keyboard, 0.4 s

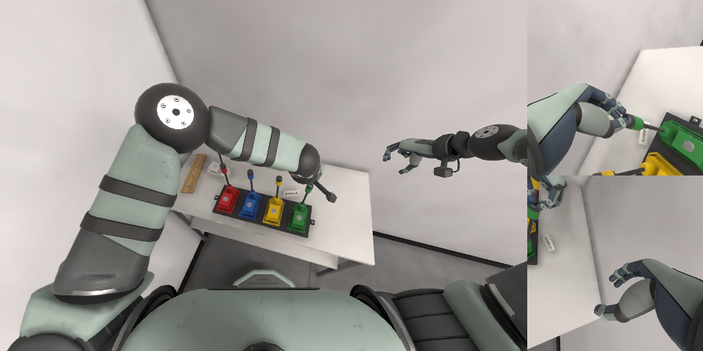R 399 425 328, 0 100 0, -43 0 90, 42, tips 13 12 104, 20 67 105, 5 66 105, -9 34 55. L 162 507 312, 0 100 0, -58 0 -82, 3, tips 12 -32 103, 20 -48 105, 5 -48 105, -8 -34 56. Base. Head 0 56. Camera 1557, 0 83 56, 100 0 0

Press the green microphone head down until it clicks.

R> x1 L> r13 z2 thumb 0 -2 0 index 0 -1 0 middle 0 -1 1 ring 0 1 -1
